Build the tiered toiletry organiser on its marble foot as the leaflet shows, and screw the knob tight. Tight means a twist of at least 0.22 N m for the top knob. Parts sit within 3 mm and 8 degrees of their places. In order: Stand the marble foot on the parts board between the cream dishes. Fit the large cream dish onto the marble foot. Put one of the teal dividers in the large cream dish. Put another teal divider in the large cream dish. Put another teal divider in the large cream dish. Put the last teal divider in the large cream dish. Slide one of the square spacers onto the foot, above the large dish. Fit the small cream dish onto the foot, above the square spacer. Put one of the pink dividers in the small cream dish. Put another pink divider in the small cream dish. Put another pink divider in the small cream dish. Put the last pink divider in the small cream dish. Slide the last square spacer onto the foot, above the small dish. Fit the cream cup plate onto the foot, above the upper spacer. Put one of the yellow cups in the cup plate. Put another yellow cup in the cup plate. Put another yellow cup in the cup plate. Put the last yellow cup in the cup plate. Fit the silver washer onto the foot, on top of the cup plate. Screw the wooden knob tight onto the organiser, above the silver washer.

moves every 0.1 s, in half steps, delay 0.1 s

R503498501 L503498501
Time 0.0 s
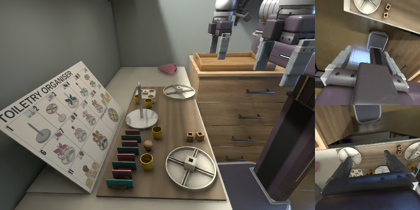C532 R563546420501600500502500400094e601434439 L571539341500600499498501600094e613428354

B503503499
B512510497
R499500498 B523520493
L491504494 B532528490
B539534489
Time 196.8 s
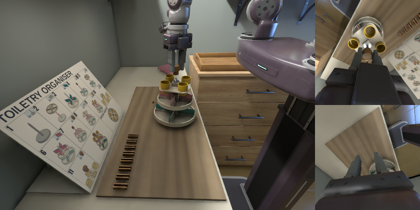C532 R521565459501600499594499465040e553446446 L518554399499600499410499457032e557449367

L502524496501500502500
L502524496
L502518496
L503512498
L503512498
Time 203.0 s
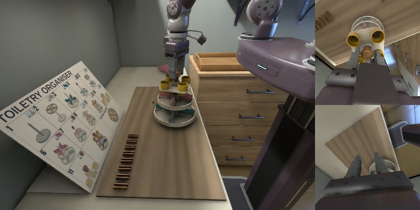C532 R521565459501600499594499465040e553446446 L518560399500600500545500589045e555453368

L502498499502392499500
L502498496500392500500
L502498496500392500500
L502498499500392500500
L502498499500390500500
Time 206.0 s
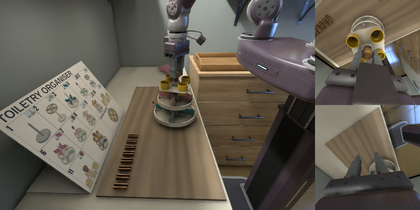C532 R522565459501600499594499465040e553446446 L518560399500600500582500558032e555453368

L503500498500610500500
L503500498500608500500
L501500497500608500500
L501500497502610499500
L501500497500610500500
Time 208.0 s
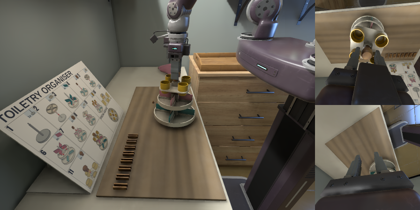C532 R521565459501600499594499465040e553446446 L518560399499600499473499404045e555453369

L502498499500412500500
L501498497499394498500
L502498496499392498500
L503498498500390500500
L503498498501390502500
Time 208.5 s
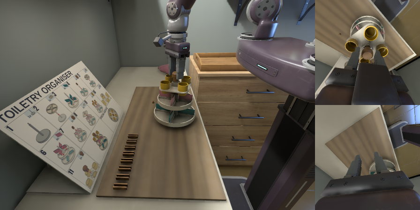C532 R521565459501600499594499465040e553446446 L518560399500600499563499422045e555453369

L503498498500390500500
L502498499500392500500
L502498499500392500500
L502498499500392500500
L503498498500392500500
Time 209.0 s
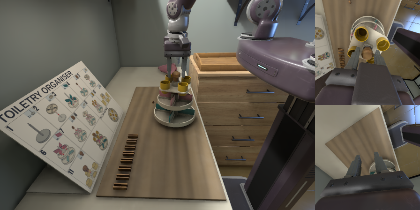C532 R521565459501600499594499465040e553446446 L518560399500600499599500516045e555453369

L503498498502392499500
L502498496502390499500
L501498497500392500500
L502498499500392500500
L502498499500392500500
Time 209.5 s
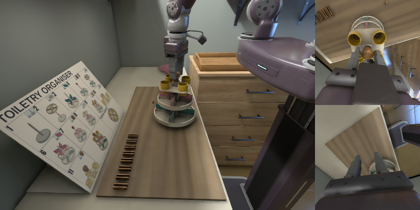C532 R521565459501600499594499465040e553446446 L518560399500600500536500593045e555453368

L503500498500392500500
L503500498502390499500
L501498497502390499500
L501498497500392500500
L502498499500392500500
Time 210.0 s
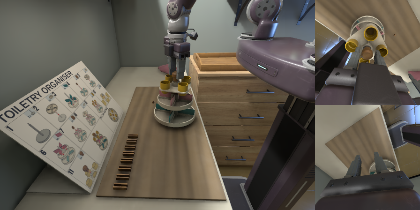C532 R521565459501600499594499465040e553446446 L517560399500600500437499577045e555453368

L503498498500392500500
L502498496500392500500
L502498496500390500500
L502498499500390500500
L502498499500400500460
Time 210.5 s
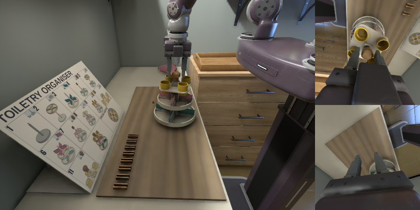C532 R521565459501600499594499465040e553446446 L517560399499600500401499484045e555453368

L502498499500438500460
L503498498500480500460
L501498497501498502490
L501498497501508502490
L501498497500546500490
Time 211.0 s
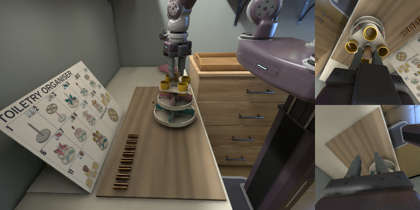C532 R522565459501600499594499465040e553446446 L518560399499600500409499459032e555453368

L501498497500588500500
L501498497501606502500
L501498497501610502500
L501498497501612502500
L501498497501610502500
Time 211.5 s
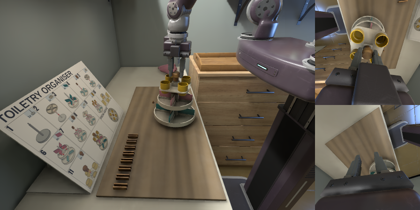C532 R521565459501600499594499465040e553446446 L518560399500600500414499551032e555453368

L501498497501610502500
L501498497501610502500
L501498497501610502500
L502498499501610502500
L502498499501608502500
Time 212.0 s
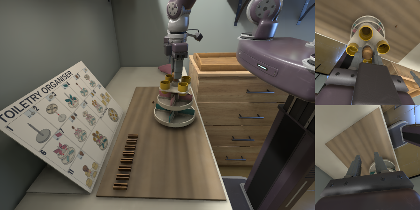C532 R521565459501600499594499465040e553446446 L518560399500600500502500600032e555453368

L502498499501608502500
L502498499501608502500
L502498499503608501500
L502498499502610499500
L502498499500610500500
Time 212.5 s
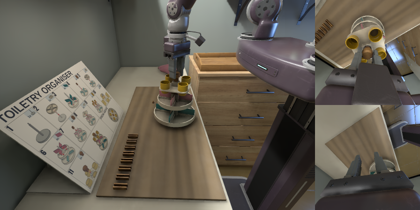C532 R522565459501600499594499465040e553446446 L518560399500600499588500548032e555453368

L502498499500608500500
L502498499502608499500
L502498499502608499500
L502498499500608500500
L502500499500608500500
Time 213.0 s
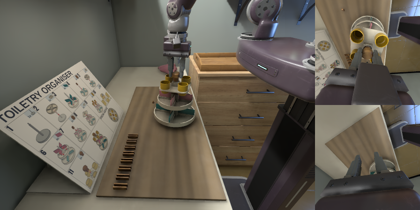C532 R522565459501600499594499465040e553446446 L518560399500600499586500449032e555453369

L502500499500610500500
L502500499500610500500
L502500499500610500500
L502500499500608500500
L502500499500600500500
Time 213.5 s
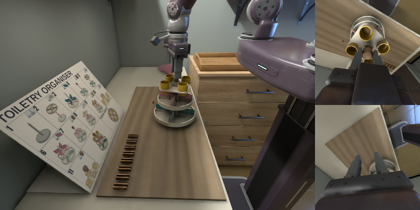C532 R522565459501600499594499465040e553446446 L518560399499600499499499400032e555453369

L502500499500562500500
L502498499500522500500
hold
hold
L502498499500500500513
hold
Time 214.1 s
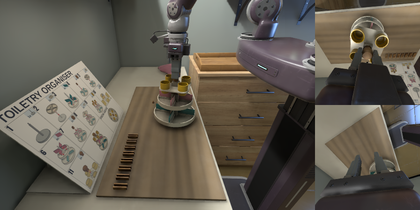C532 R521565459501600499594499465040e553446446 L518560399499600499471499404032e555453369

L502500496
hold
L502498496500492500500
L502498499500454500500
L502498499500412500500
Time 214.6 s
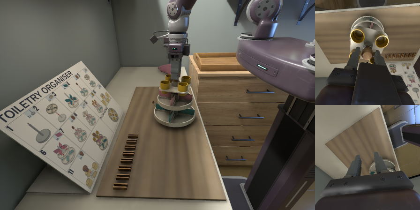C532 R521565459501600499594499465040e553446446 L517560399499600499478499402045e555453369

L502498499500394500500
L502498496500392500500
L502498496500392500500
L503498498500390500500
L503498498500390500500
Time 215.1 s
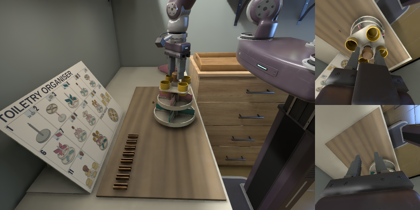C532 R521565459501600499594499465040e553446446 L517560399500600499571499429045e555453369

L503498498500392500500
L502498499500392500500
L502498499500390500500
L502498499500392500500
L503498498500392500500
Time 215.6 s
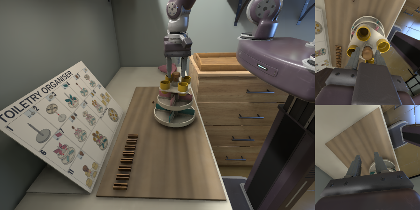C532 R521565459501600499594499465040e553446446 L518560399500600500596500527045e555453368

L503498498500392500500
L502500496500392500500
L501500497502392499500
L502498499502392499500
L502498499500392500500
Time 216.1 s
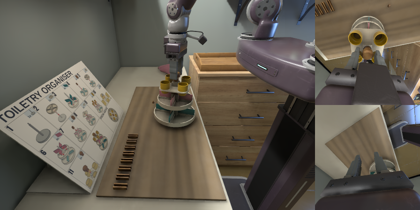C532 R521565459501600499594499465040e553446446 L517560399500600500526500597045e555453368

L503498498500392500500
L503498498500390500500
L501498497500390500500
L501498497500392500500
L502498499500392500500
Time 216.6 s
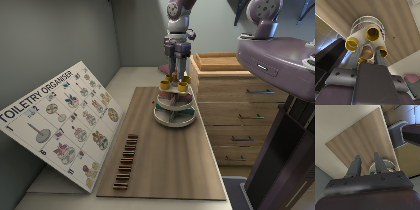C532 R522565459501600499594499465040e553446446 L517560399500600500429500570045e555453368

L503498498500392500500
L503498498500392500500
L502498496501392502500
L501498497501398502460
L502498499500438500460
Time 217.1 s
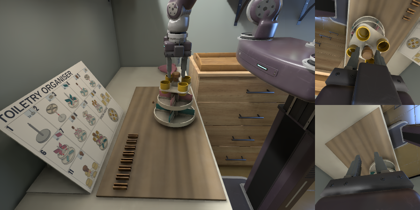C532 R521565459501600499594499465040e553446446 L518560399499600500403499475040e555453368

L502498499500480500468
hold
L502498499500508500500
L502498499500546500500
L502498499500588500500
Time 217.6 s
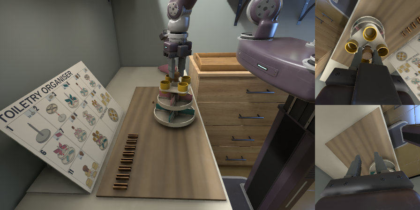C532 R521565459501600499594499465040e553446446 L518560399499600500407499464032e555453368

L502498499500606500500
L502498499500608500500
L502498499500610500500
L502498499500610500500
L502498499500608500500
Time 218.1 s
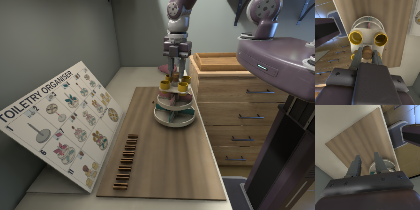C532 R521565459501600499594499465040e553446446 L518560399499600500420499560032e555453368

L502498499500608500500
L502498499500608500500
L502498499500610500500
L502498499500610500500
L502498499500608500500
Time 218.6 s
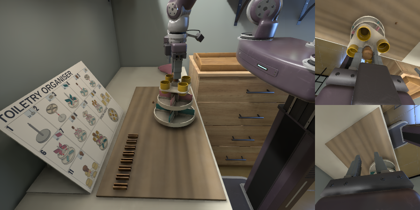C532 R521565459501600499594499465040e553446446 L518560399500600500512500599032e555453368

L502498499502608499500
L502500499502608499500
L502500499501608502500
L502500499501610502500
L501500497500610500500
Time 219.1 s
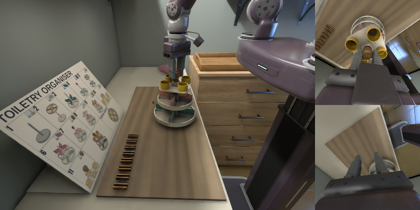C532 R522565459501600499594499465040e553446446 L518560399500600499592500539032e555453369

L501500497500608500500
L501500497500608500500
L501500497500610500500
L501500497500608500500
L501500497500608500500
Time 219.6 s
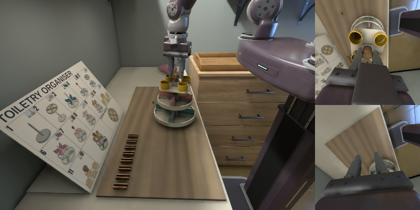C532 R522565459501600499594499465040e553446446 L518561399500600499580500440032e555454369

L501500497500610500500
L501500497500610500500
L501500497500610500500
L501500497500602500500
L501500497500562500500
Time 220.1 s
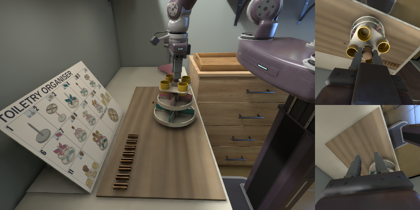C532 R522565459501600499594499465040e553446446 L518561399499600499489499401032e555453369

L501500497500520500500
hold
hold
L501500497500500500513
hold
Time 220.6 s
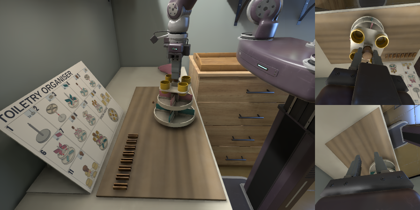C532 R522565459501600499594499465040e553446446 L518561399499600499471499404038e555453369

hold
hold
L503496498500474500500
L503498498500430500500
L503498498500402500500
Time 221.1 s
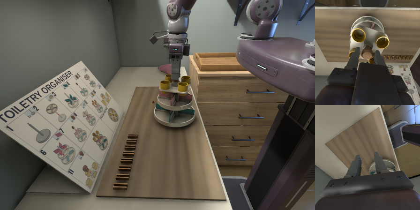C532 R522564459501600499594499465040e553446446 L517561399500600499495499400045e555454369

L503498498500392500500
L502498499500392500500
L501500497500392500500
L502498496500392500500
L503498498500392500500
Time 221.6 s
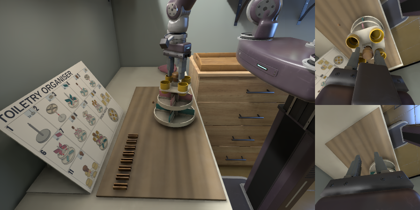C532 R521565459501600499594499465040e553446446 L517561399500600499584500445045e555454369

L502498499500392500500
L502498499500390500500
L503498498500392500500
L503498498500392500500
L503498498500392500500
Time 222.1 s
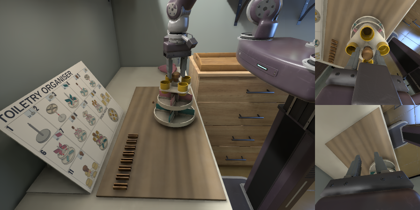C532 R521565459501600499594499465040e553446446 L518561399500600500589500545045e555453368

L502498499502392499500
L502498499502392499500
L501498497500392500500
L502500496500392500500
L503500498500392500500
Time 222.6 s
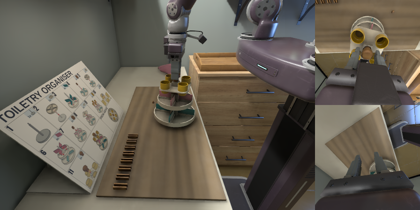C532 R521565459501600499594499465040e553446446 L517561399500600500507500600045e555453368

L502498499502392499500
L502498499502392499500
L502498496500392500500
L502498496500392500500
L502498499500392500500
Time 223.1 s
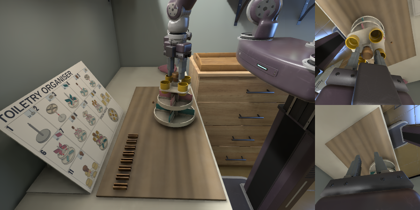C532 R521565459501600499594499465040e553446446 L518561399500600500417499556045e555453368

L502498499500392500500
L502498499500418500460
L502498496500462500460
L502498496500490500460
hold
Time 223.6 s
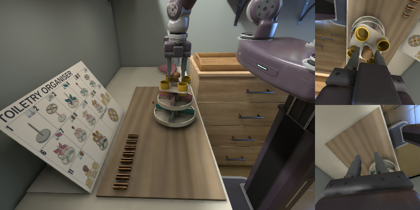C532 R521565459501600499594499465040e553446446 L517561399499600500400499500043e555453368

L502498499501500502460
L502498499501500502490
L502498499500526500490
L502498499500572500490
L502498499501602502500
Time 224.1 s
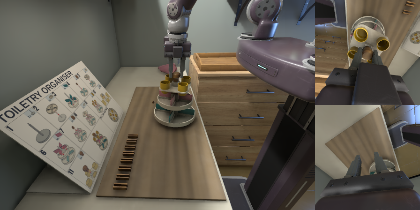C532 R521565459501600499594499465040e553446446 L518561399499600500403499525032e555453368

L502498499501610502500
L502498499501612502500
L502498499501612502500
L502498499501612502500
L502498499501612502500
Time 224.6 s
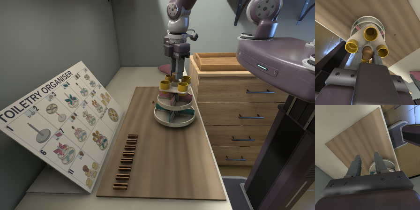C532 R521565459501600499594499465040e553446446 L518561399500600500476500597032e555453368

L502498499501612502500
L502498499502610499500
L502498499502612499500
L502498499501612502500
L502498499501610502500
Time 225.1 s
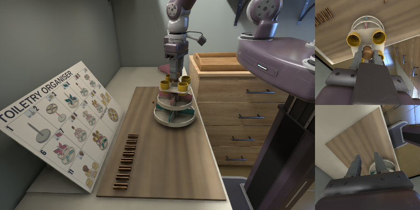C532 R522565459501600499594499465040e553446446 L518561399500600500574500567032e555454369

L501498497500612500500
L501498497500612500500
L501498497500610500500
L501498497500602500500
L501498497500584500500
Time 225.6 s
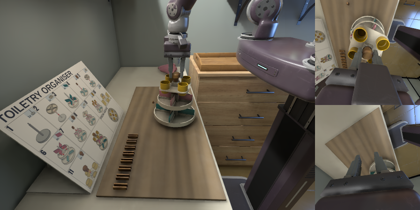C532 R522565459501600499594499465040e553446446 L518561399500600499596500471032e555454369

L501498497500572500500
L501498497500570500500
L501498497500570500500
L501498497500570500500
L501498497500554500500
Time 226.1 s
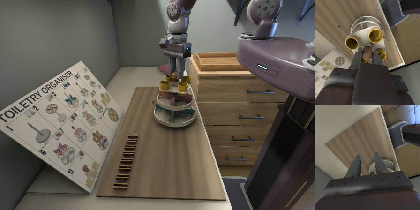C532 R522565459501600499594499465040e553446446 L518561399500600499557499418032e555454369

L501498497500528500500
hold
hold
L502498499501502502538
hold
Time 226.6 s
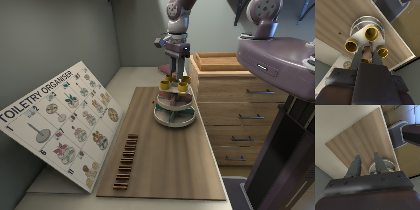C532 R521565459501600499594499465040e553446446 L517561399499600499548500412041e555454369

L503498498500502500500
hold
L502496496
L502484496
L501468494500496500500
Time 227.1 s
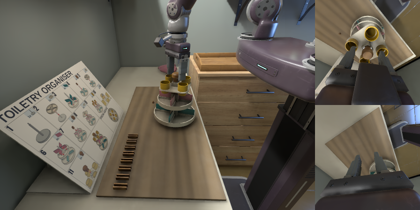C532 R521565459501600499594499465040e553446446 L517559399500600499547499412070e555453368

L503452479500484500500
L502446456500474500500
L499462426500468500500
L498486403500466500500
L497504394500466500500
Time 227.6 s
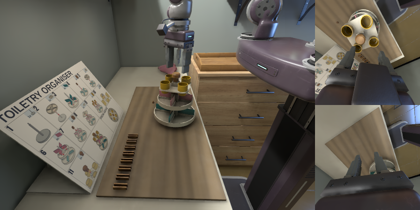C532 R522565459501600499594499465040e553446446 L517550384499600500567500426070e559444357

L496514392500468500500
L497518394497470499500
Re502500499 L497518394497472499500e486492457
L497518394498472501500
L498518391498470501500
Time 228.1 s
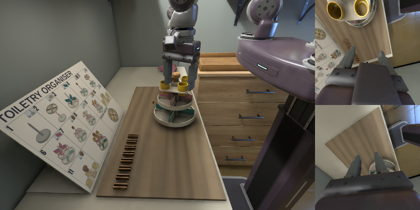C532 R521564459501600499594499465040e553446446 L516554356499600500585501448070e557442344

R503498498 L498518391497470499500
L498518391497470499500
L497518394498472501500
L497518394498472501500
L497518394497470499500
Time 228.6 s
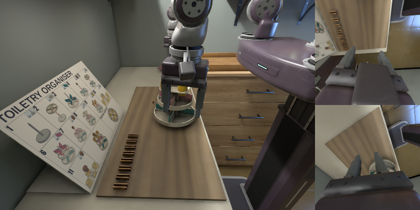C532 R522564459501600499594499465040e553446446 L515560327500600501596500473070e553444329

L498518398497472499500
L499516412498476501500
L500512428497480502500
L501508451496486501500
L500504471497492499500
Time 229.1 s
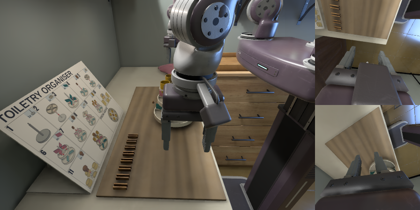C532 R522564459501600499594499465040e553446446 L515564306500600500600500494070e551447317

L500500486
hold
hold
hold
hold
hold
